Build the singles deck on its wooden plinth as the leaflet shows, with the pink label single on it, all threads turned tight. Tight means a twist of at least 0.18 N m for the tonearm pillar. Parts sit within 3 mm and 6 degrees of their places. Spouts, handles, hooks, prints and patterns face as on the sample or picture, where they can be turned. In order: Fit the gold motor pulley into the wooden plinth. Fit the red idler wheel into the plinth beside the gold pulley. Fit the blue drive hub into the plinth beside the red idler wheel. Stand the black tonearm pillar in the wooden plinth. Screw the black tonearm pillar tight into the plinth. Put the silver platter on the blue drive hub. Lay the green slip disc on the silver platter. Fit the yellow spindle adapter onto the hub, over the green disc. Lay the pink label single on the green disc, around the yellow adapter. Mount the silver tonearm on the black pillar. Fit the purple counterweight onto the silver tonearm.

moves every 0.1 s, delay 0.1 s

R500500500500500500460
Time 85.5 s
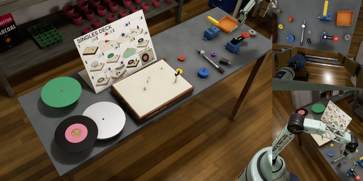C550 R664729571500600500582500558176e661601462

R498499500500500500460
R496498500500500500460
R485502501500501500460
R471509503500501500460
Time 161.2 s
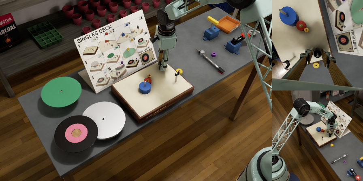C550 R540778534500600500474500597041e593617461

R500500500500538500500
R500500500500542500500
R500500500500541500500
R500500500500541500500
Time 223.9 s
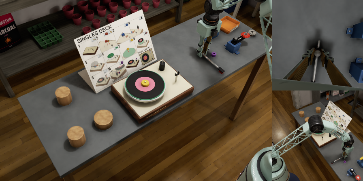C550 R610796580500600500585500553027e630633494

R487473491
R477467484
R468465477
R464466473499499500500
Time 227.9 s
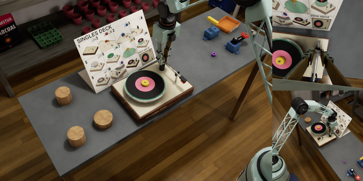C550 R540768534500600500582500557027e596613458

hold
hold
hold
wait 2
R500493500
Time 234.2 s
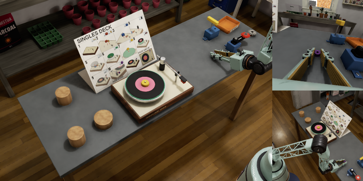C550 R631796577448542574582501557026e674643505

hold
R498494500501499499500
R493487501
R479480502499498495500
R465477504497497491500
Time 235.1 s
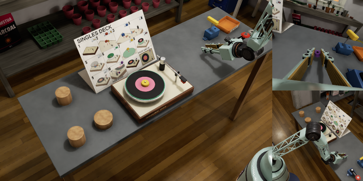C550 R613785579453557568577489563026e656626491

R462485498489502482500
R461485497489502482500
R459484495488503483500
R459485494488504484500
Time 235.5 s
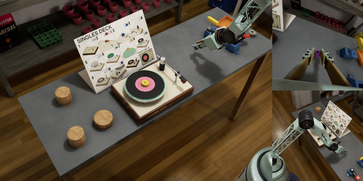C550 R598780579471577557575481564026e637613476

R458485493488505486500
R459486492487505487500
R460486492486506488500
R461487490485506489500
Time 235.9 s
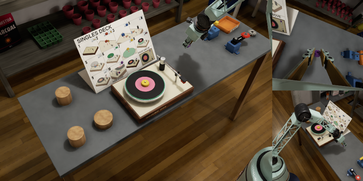C550 R580773576491590542575478562026e621610467

R462489489485506490500
R463489488484507491500
R464490487484507492500
R465492487483506493500
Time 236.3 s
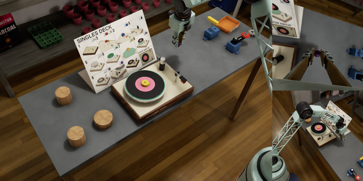C550 R564768572507598521578482559026e607616469

R467493485483506494500
R468493485482506494500
R468494484481505494500
R468496482481504495500
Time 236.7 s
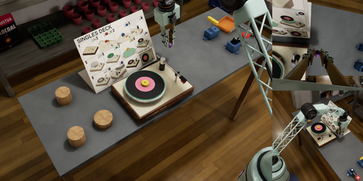C550 R549763565516599496582489556026e594629476

R466498478481503495500
R463500474482501495500
R466509475486499496500
R473518478490498496500
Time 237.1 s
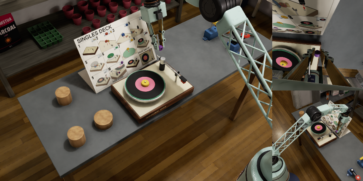C550 R534762556521594472583498556026e582648485

R486518487494499498500
R495515496
R502508501
R501504502
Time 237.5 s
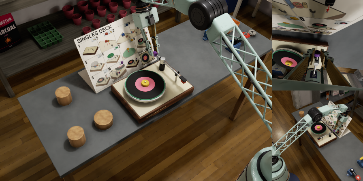C550 R528768551525591466582500558026e574660488

R501501501500500500500
hold
hold
hold
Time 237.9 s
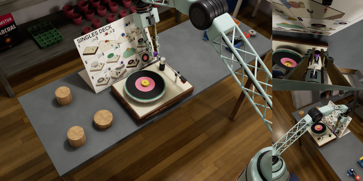C550 R528768551525591465582500558026e574660488

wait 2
R501500499
R504500495
R507500491
R509499488
R511499485
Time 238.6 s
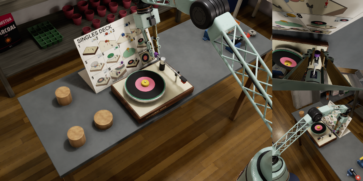C550 R529768550524591466582500558026e575657487

R514500481
R512500481
R509500485
R505500490
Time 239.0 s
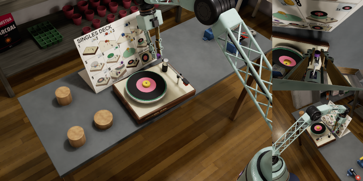C550 R533768546524591467582500558026e578650484

hold
hold
hold
R505501491
R506501489
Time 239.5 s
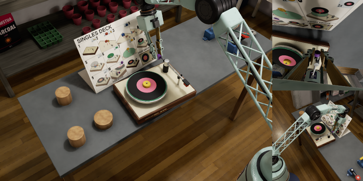C550 R533768545524591467581499558026e578649483

R506501489
R504501492
hold
hold
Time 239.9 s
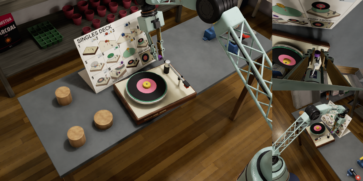C550 R534768543524591467581500558026e578647482

R502501495499501500517
hold
hold
hold
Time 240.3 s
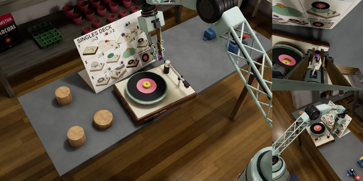C550 R535768542524591466582500558031e579647482

R501501500499500499500
hold
hold
hold
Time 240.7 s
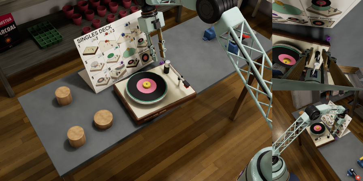C550 R535768542525591466582500558043e578647482

hold
R498493502
R495484505
R493473508
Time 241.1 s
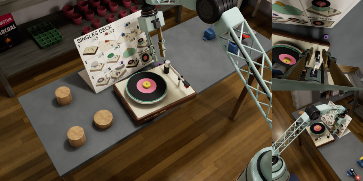C550 R534766542525591465582500558043e578648483

R494468508
R496474506
R497485504
R498494502
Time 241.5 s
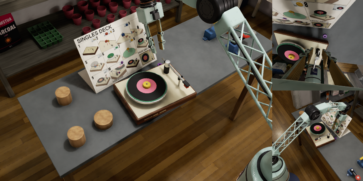C550 R532755545524591466582500558043e579647482

hold
hold
hold
R502506502501500501500
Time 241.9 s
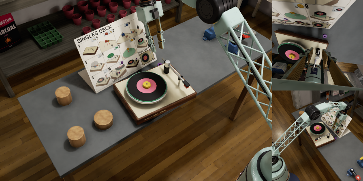C550 R532754546525591465582500558043e578648483

R504513504502500502500
R506523506506501504500
R507531509510501507500
R509535510513501510500
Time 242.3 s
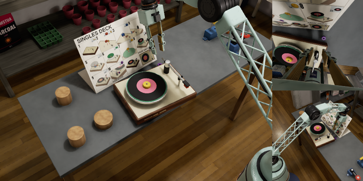C550 R534762548521593470582500557043e580646482

R510538512515501512500
R509539511516501512500
R509537510516501511504
R507533508514501509500
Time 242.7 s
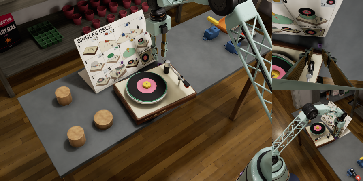C550 R538778552508599488583500556043e587636478

R506527506510501507500
R503518503506500504500
R501511502503500502500
R500505500
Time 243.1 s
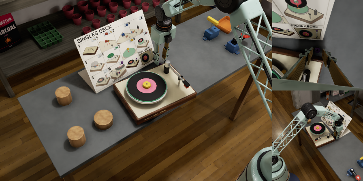C550 R540788554500600499583500555045e591631476

hold
hold
hold
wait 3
R499505499
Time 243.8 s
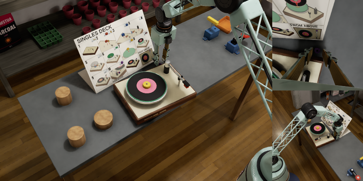C550 R540789554500600500583500555047e591631476

R499511499
R500516499
R500517500
R500512500
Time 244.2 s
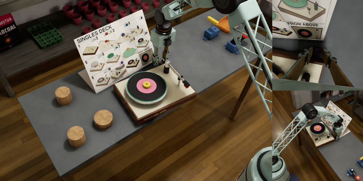C550 R540793554500600500583500555047e590633477

R500507500
R500502499
hold
R500501500
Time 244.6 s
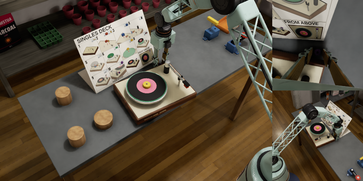C550 R540796554500600500583500555047e589635479

R500500500500500500477
hold
R500500500
hold
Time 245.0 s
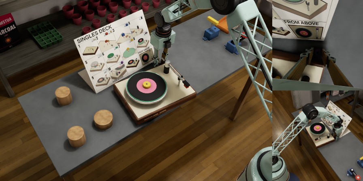C550 R540796554500600500583500555032e589635479

hold
hold
R500500500500500500495
hold
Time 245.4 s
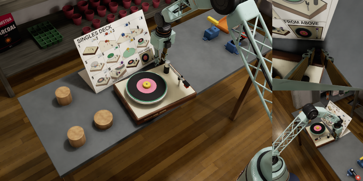C550 R540796554500600500583500555027e589635479

hold
R501494502
R505489506
R517489514
R529494522500499500500
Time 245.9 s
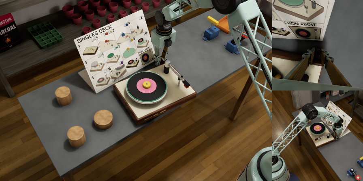C550 R541793555500600500583500555027e590634478

R538498528
R541499530500498500500
R536503527
R528506521
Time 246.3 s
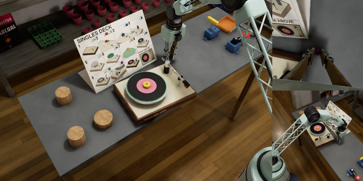C550 R557793566499600499582501557027e599634484

R515509511501499499500
R506509503
R500506499
R499503499
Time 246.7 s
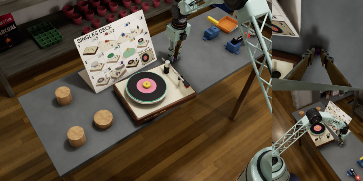C550 R563796570500600500582501558027e603636488

hold
R500500500500500500520
hold
hold
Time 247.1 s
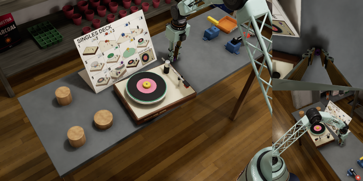C550 R563796570500600500581500558030e602637488

hold
hold
hold
R500494500
R500488500
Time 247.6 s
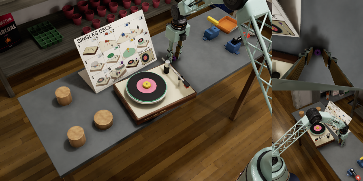C550 R563796570500600500581500558047e602637488

R499483499505500501500
R499485498510500502500
R500485496515499503500
R500487495517499505500
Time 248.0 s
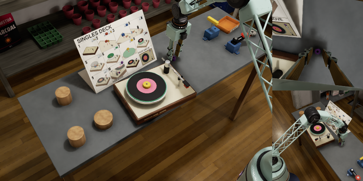C550 R562791569499600507582497558047e604631483

R500488492518498507500
R500488490517498509500
R501487490516498511500
R502488493514498512500
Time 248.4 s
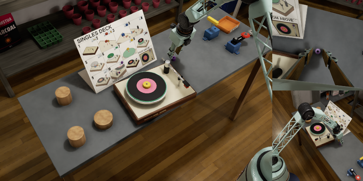C550 R562786567490595531581490558047e607618471

R503490499513499514500
R503494507511500515500
R501502509509500515500
R498507508506499513500
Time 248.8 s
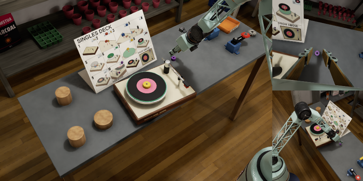C550 R564781566473583549582493557047e614612467

R500510506503499508500
R500509504501499504500
R500505502
hold
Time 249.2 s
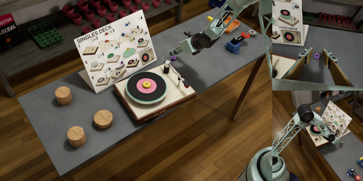C550 R563784569463576553582500558047e616616473

hold
R500501500
hold
hold
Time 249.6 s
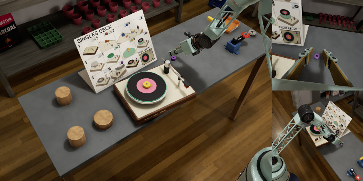C550 R563785569462576553581500558047e616616473

hold
R500502500502500502500
R501504499504500503500
R501507499507500505500
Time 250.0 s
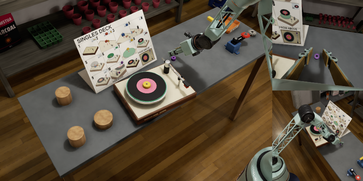C550 R563786569461574555582500558047e616617474

R501509498509500507500
R501511498511500509500
R501512498512500509500
R502512498512500509500
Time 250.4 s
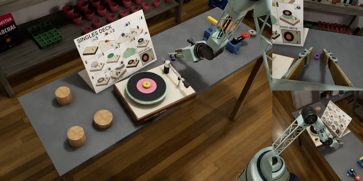C550 R564789568455563564582500558047e615622480

R502512499512500509500
R502511499511500509500
R501511499509500508500
R501509499506500505500
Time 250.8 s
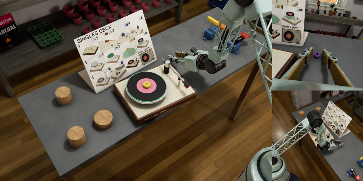C550 R564794567449547572582500557047e613635491

R500507499
R499505500
hold
hold
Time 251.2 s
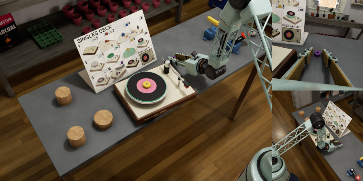C550 R564796567448543574582500557047e611642496

hold
R500500500501500500475
hold
hold
hold
